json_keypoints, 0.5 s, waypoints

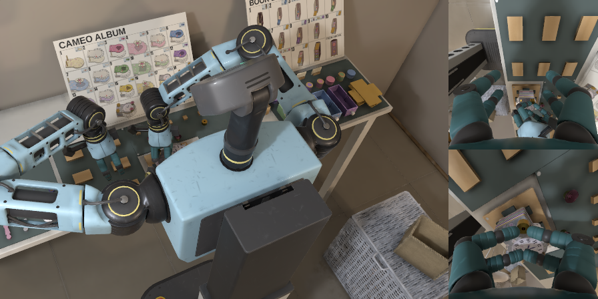R 372 15 56, -6 -12 -99, 88 -47 0, 8, tips 19 -12 109, 19 13 109, -19 6 105, -19 -6 105. L 349 188 140, 0 -18 -98, 100 -1 0, 70, tips 19 43 131, 19 -43 131, -19 -43 131, -19 43 131. Base. Camera -371 351 1204, 48 -36 -80, -46 -88 12
{"right": {"points": [379.8, 29.0, 174.6, 359.9, 21.5, 55.6, 384.9, 8.2, 55.7], "thumb": [18.6, -11.9, 108.9], "index": [18.6, 12.6, 109.1], "middle": [-18.6, 6.1, 105.5], "ring": [-18.6, -5.9, 105.4]}, "left": {"points": [348.9, 209.3, 257.9, 393.6, 187.8, 139.8, 303.8, 188.7, 139.7], "thumb": [18.5, 43.0, 131.3], "index": [18.6, -43.0, 131.3], "middle": [-18.6, -42.8, 131.3], "ring": [-18.6, 42.7, 131.3]}, "base": [0.0, 0.0, 0.000]}

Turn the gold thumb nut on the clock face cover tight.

{"right": {"points": [379.7, 32.6, 173.2, 366.2, 46.3, 54.3, 361.1, 27.0, 54.4], "thumb": [18.6, -4.9, 104.9], "index": [18.6, 1.6, 102.0], "middle": [-18.6, 2.5, 102.7], "ring": [-18.6, -2.3, 102.6]}, "left": {"points": [349.4, 209.2, 257.9, 394.1, 187.7, 139.8, 304.4, 188.6, 139.7], "thumb": [18.5, 42.8, 131.3], "index": [18.6, -43.4, 131.7], "middle": [-18.6, -43.1, 131.2], "ring": [-18.6, 42.6, 131.3]}}
